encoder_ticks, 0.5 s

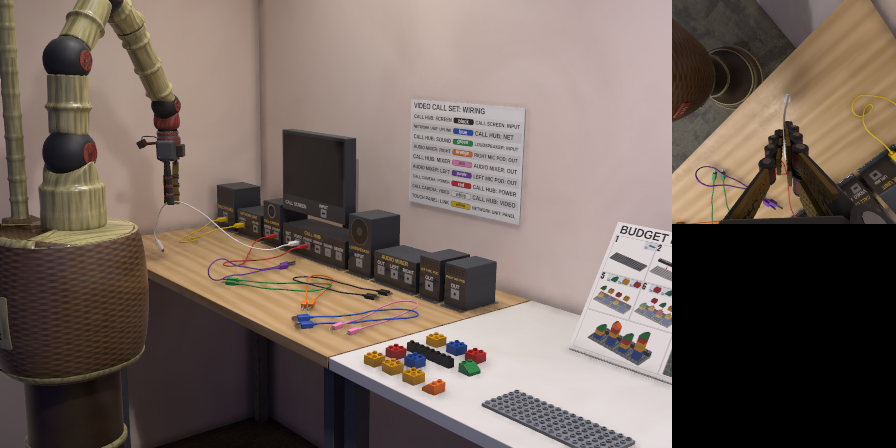R joints -27 3 29 111 -2 37 74, 436 204 990, 1 -1 -100, 71 70 0, 2. Torso joints 252. Base. Camera -859 -1937 1451, 66 72 -21, 74 -68 0
1738,2084,2376,3310,2030,2465,2890,2,252,0,0,2048

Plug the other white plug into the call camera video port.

1706,2215,2362,3169,2031,2489,3233,0,252,0,0,2048
